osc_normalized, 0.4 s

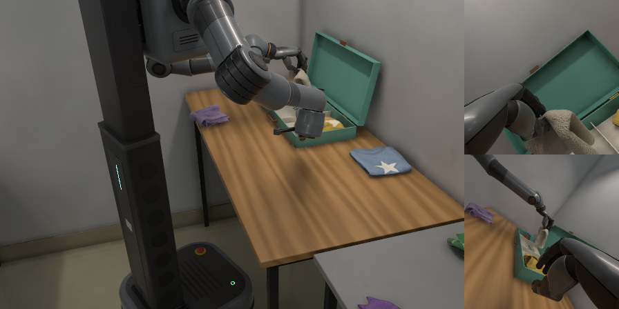R 360 -259 108, 35 35 -87, 60 63 50, 21, tips 17 28 123, 25 66 124, 6 65 125, -14 68 121. L 627 30 182, 47 -20 -86, -80 32 -51, 4, tips 16 -36 124, 24 -56 125, 6 -57 126, -12 -45 119. Base. Camera -523 -1154 725, 49 72 -48, 81 -58 -5

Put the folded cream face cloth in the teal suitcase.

[0.000, 0.000, 0.000, 0.000, 0.000, 0.000, 0.55, 0.000, 0.000, 0.000, 0.000, 0.000, 0.000, 0.000, 0.000, 0.000, 0.000, 0.000, 0.000, 0.124, -0.051, -0.080, 0.014, 0.020, 0.003, 1.00, 0.000, 0.000, 0.000, 0.000, 0.000, 0.000, 0.000, 0.000, 0.000, 0.000, 0.000, 0.000, 0.000, 0.000, 0.000]
